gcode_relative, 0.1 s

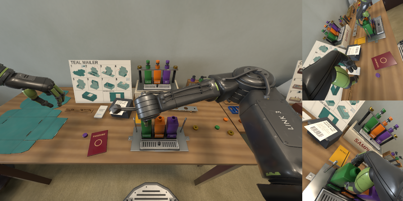R 405 24 127, 0 -2 -100, 100 0 0, 44, tips 15 15 124, 24 74 125, 6 74 125, -10 43 56, -22 42 51. L 399 399 238, 0 0 -100, -47 88 -1, 14, tips 15 -32 124, 23 -61 126, 7 -61 125, -10 -40 66, -21 -39 59. Base. Head 0 43. Camera 105 3 530, 73 0 -68, 0 -100 0

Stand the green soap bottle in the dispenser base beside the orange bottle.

T1 G91 G1 X0.3 Y-0.2 Z-5.3 A0.0 B0.0 C0.0 S28.8
